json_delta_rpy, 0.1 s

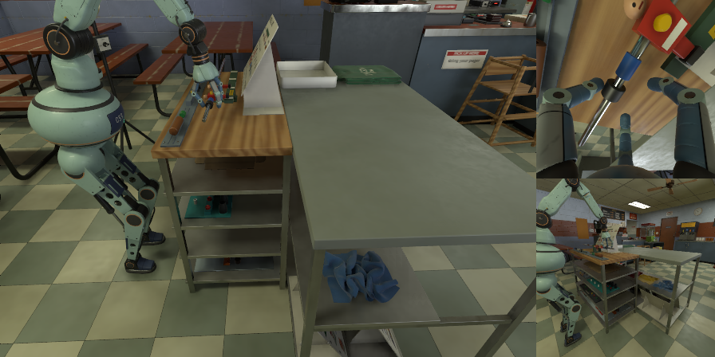R 483 -74 917, 18 2 -98, 98 1 18, 71, tips 0 -43 147, 38 21 147, -38 21 147. Base. Camera 645 -1222 1332, 3 83 -56, 100 -4 0

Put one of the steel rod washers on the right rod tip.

{"arm": {"position": {"x": 0.0, "y": 0.0, "z": 2.0}}}
